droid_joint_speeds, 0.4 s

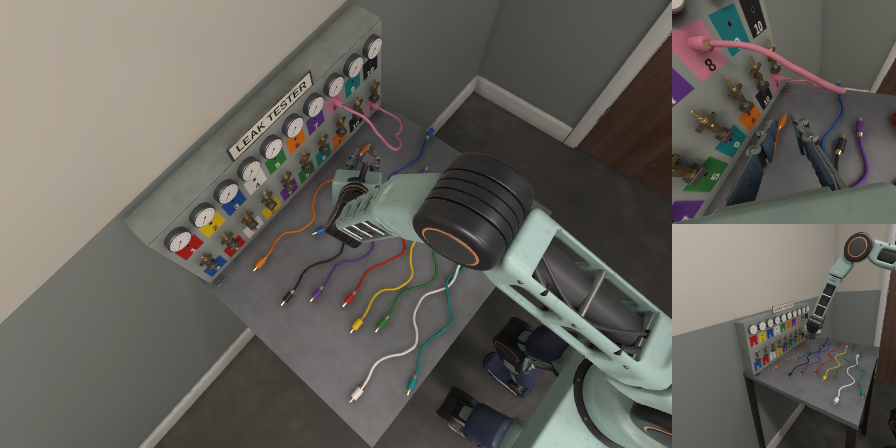R joints -7 58 -1 97 82 -47 -31, 656 -143 82, 45 -69 -56, -83 -55 0, 28. Torso joints 405. Base. Camera 319 224 938, 30 -21 -93, -75 -65 -10

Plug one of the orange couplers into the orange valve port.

[0.01, 0.14, 0.01, -0.21, 0.12, -0.04, -0.09, 0.79, 0.000, 0.000, 0.000, 0.000]
